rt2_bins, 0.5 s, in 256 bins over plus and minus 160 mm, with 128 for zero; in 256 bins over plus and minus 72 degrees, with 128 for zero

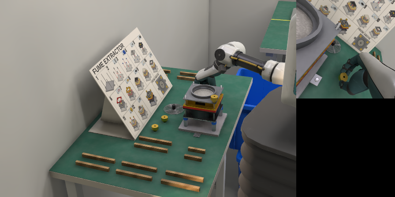R 526 -379 37, 0 0 -100, 96 26 0, 16, tips 14 30 125, 24 61 126, 7 61 125, -10 40 60, -21 40 55. Base. Camera -214 909 893, 54 -67 -50, -80 -60 -6

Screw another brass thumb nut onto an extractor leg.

0 127 128 135 128 128 128 251 128 130 127 128 127 127 127 126 128 128 129 126 128 129 126 128 128 128
